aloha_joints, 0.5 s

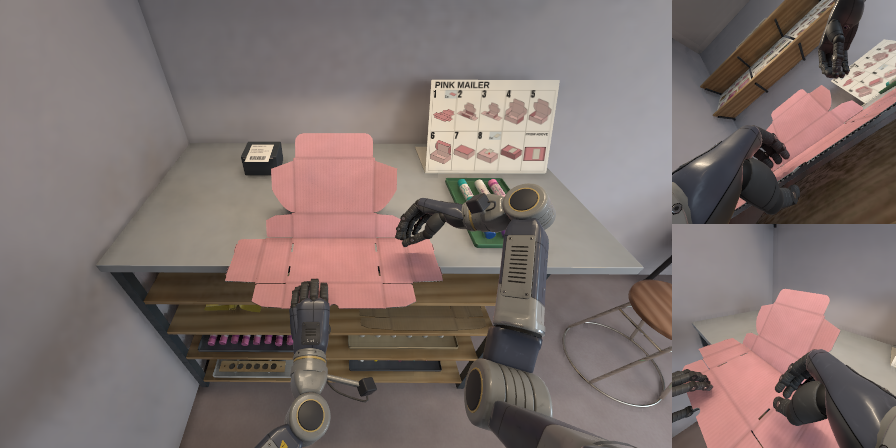R joints 11 43 7 75 50 -95 -17, 581 -149 965, -12 57 -81, 89 42 17, 4, tips 15 37 124, 21 57 125, 4 56 126, -13 58 122, -28 59 109. L joints -44 -7 2 91 -103 -44 104, 499 34 855, 85 1 -53, -53 0 -85, 38, tips 15 -20 124, 21 -73 125, 4 -74 125, -12 -74 122, -28 -76 109. Torso joints 559. Base. Head 0 42. Camera 117 0 1427, 74 0 -67, 0 -100 0
[-0.771, -0.124, 0.035, 1.584, -1.806, -0.770, 1.821, 0.40, 0.015, -0.020, 0.124, 0.021, -0.073, 0.125, 0.004, -0.074, 0.125, -0.012, -0.074, 0.122, -0.028, -0.076, 0.109, 0.191, 0.752, 0.117, 1.316, 0.870, -1.656, -0.304, 0.04, 0.015, 0.037, 0.124, 0.021, 0.057, 0.125, 0.004, 0.056, 0.126, -0.013, 0.058, 0.122, -0.028, 0.059, 0.109, 0.559, 0.000, 0.000, 0.000, 0.002, 0.734]

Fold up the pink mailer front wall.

[-0.771, -0.123, 0.034, 1.585, -1.805, -0.771, 1.819, 0.25, 0.015, -0.027, 0.124, 0.021, -0.064, 0.125, 0.004, -0.066, 0.125, -0.012, -0.064, 0.122, -0.028, -0.066, 0.109, 0.191, 0.752, 0.117, 1.316, 0.870, -1.656, -0.304, 0.06, 0.015, 0.037, 0.125, 0.021, 0.057, 0.125, 0.004, 0.057, 0.126, -0.013, 0.058, 0.122, -0.028, 0.059, 0.109, 0.559, 0.000, 0.000, 0.000, 0.003, 0.736]
